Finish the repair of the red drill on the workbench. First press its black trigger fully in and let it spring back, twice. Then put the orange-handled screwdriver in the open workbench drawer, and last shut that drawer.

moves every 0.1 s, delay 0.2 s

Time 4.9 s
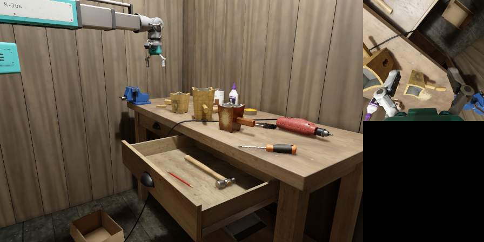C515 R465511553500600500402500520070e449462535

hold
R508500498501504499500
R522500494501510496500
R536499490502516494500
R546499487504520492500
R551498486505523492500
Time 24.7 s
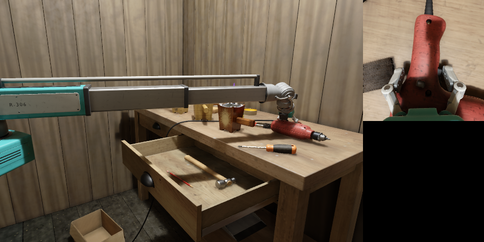C515 R624575520537583542574500433056e582534492

R502501498500500500490
R502501498500500500490
R502501498500500500490
hold
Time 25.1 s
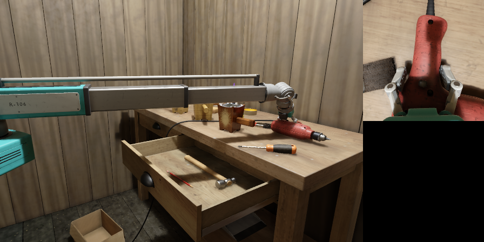C515 R624574520537583542574500433052e582534492

hold
hold
hold
hold
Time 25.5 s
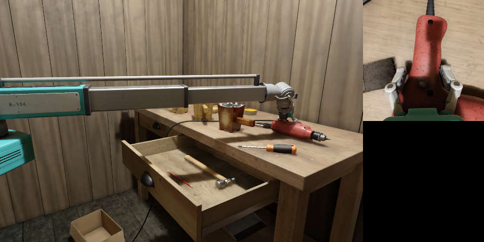C515 R624574520537583542574500433052e582534492

hold
hold
hold
hold
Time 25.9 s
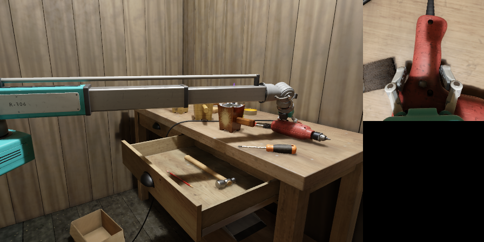C515 R624574520538583542574500433052e582534492

hold
hold
hold
hold
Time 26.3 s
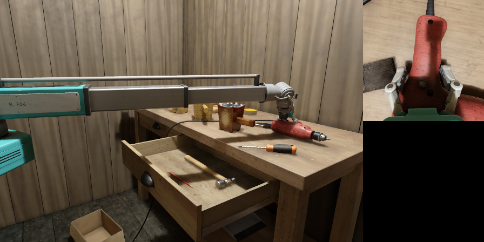C515 R624574520538583542574500433052e582534492

hold
hold
hold
hold
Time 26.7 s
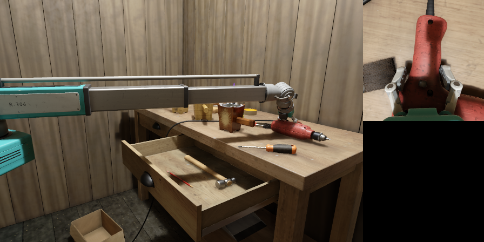C515 R624574520538583542574500433052e582534492

hold
hold
hold
hold
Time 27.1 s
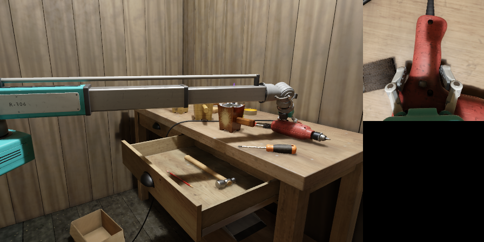C515 R624574520538583542574500433052e582534492

hold
hold
hold
hold
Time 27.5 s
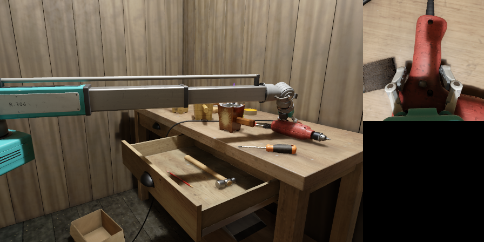C515 R624574520538583542574500433052e582534492

hold
hold
hold
hold
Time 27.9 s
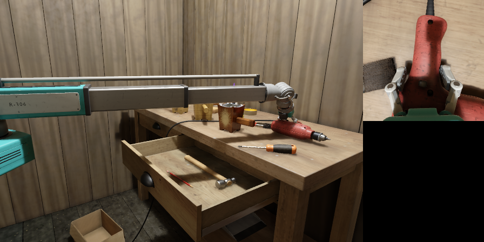C515 R624574520538583542574500433052e582534492

hold
hold
hold
hold
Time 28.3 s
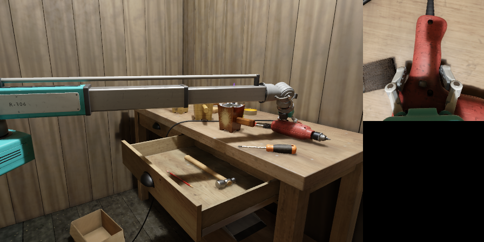C515 R624574520538583542574500433052e582534492

hold
R502501498499499500514
hold
hold
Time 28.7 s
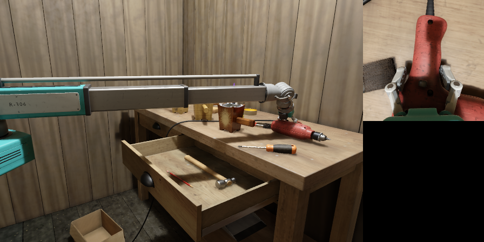C515 R624575520537583542574500433056e583534492

hold
hold
hold
R499498500501500499500
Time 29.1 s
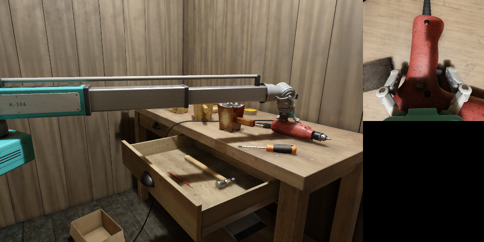C515 R624575519537583541575500433066e583534492

R499494500505500496500
R499489499508500493500
R498484499511499490500
R497479498513500488500
